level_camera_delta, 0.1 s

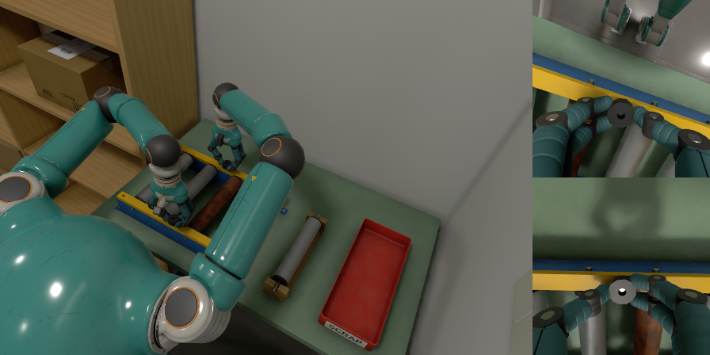R -55 768 803, 0 100 0, 91 0 -42, 18, tips 0 -18 144, 12 17 145, -12 16 144. L -175 770 585, -1 100 0, -98 -1 20, 18, tips 0 20 144, 12 -17 146, -12 -15 145. Base. Camera 861, 6 71 70, 100 -9 0

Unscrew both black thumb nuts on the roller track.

R502500500500446500485t500532483i500477491m500477490 L501499499500447500485t500471486i500524489m500521491
